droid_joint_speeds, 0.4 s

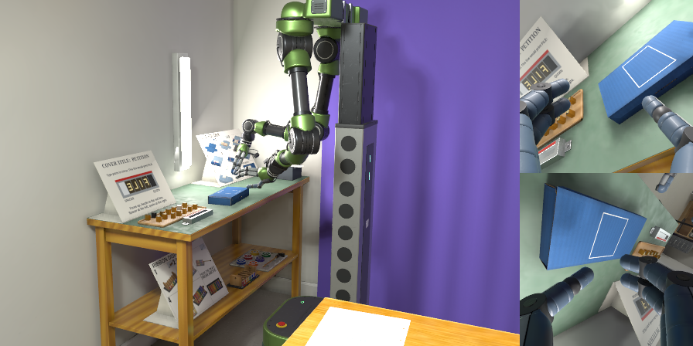R joints 1 2 96 8 -81 -111, 505 -114 129, 0 70 -71, -45 64 63, 28, tips 0 -23 144, 12 23 146, -12 23 146. L joints -53 -29 105 -25 -31 98, 382 40 114, 95 2 -31, -20 -71 -67, 80, tips 0 49 145, 12 -48 147, -12 -48 147. Torso joints 718. Base. Camera -692 2249 618, 40 -90 -19, -91 -41 1

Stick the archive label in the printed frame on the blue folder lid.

[0.74, -0.08, 0.12, 0.07, -0.41, 0.23, 0.88, 0.000, -0.001, 0.004, 0.000, 0.001, 0.003, 0.000, 0.001, 0.003, 0.02, 0.00, 0.01, 0.05, 0.00, -0.05, 0.37, 0.000, 0.000, 0.000, 0.000, 0.000, 0.000, 0.000, 0.000, 0.000, 0.000, 0.000, 0.000, 0.000]
